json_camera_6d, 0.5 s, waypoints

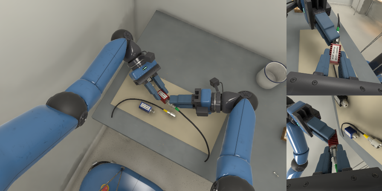R 105 20 793, -95 -1 32, 28 48 83, 17. L 61 -6 812, 59 79 19, -76 62 -21, 24. Base. Camera 871, 0 -31 -95
{"right": {"position": [0.105, 0.020, 0.793], "rotation": [0.163, -0.877, 0.452, 0.279, 0.481, 0.831], "gripper": 0.017}, "left": {"position": [0.061, -0.006, 0.812], "rotation": [0.280, 0.020, -0.960, -0.759, 0.617, -0.209], "gripper": 0.024}, "base": [0.000, 0.000, 0.000]}

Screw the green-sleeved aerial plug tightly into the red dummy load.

{"right": {"position": [0.104, 0.021, 0.793], "rotation": [0.162, -0.876, 0.453, 0.282, 0.481, 0.830], "gripper": 0.034}, "left": {"position": [0.063, -0.007, 0.813], "rotation": [0.290, 0.027, -0.957, -0.748, 0.631, -0.208], "gripper": 0.000}, "base": [0.000, 0.000, -0.001]}
